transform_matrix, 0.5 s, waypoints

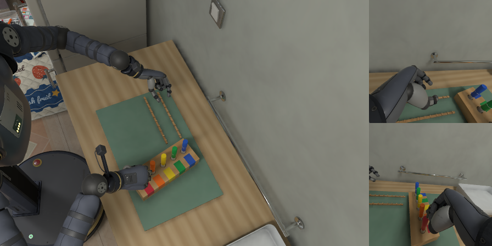R 483 -132 200, 16 46 -88, 99 -6 14, 0, tips 27 49 83, 17 51 125, 6 44 77, -10 40 75, -24 39 68. L 589 168 180, 30 -62 -73, -89 -45 1, 17, tips 15 -24 125, 15 -69 126, 7 -43 74, -10 -40 66, -22 -39 60. Base. Camera 491 -528 1302, 13 45 -88, 99 -12 9
right matrix: -0.009 0.988 0.157 0.483 0.888 -0.064 0.455 -0.132 0.459 0.143 -0.877 0.200; gripper: 0.000; thumb: 0.027 0.049 0.083; index: 0.017 0.051 0.125; middle: 0.006 0.044 0.077; ring: -0.010 0.040 0.075; little: -0.024 0.039 0.068
left matrix: 0.339 -0.891 0.301 0.589 -0.644 -0.453 -0.617 0.168 0.686 0.015 -0.727 0.180; gripper: 0.017; thumb: 0.015 -0.024 0.125; index: 0.015 -0.069 0.126; middle: 0.007 -0.043 0.074; ring: -0.010 -0.040 0.066; little: -0.022 -0.039 0.060
base: 0.000 0.000 0.000

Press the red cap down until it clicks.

right matrix: -0.009 0.988 0.157 0.482 0.888 -0.064 0.455 -0.132 0.459 0.143 -0.877 0.186; thumb: 0.021 0.045 0.080; index: 0.017 0.048 0.125; middle: 0.006 0.044 0.075; ring: -0.010 0.040 0.066; little: -0.022 0.039 0.059
left middle: 0.006 -0.043 0.074; little: -0.021 -0.039 0.060
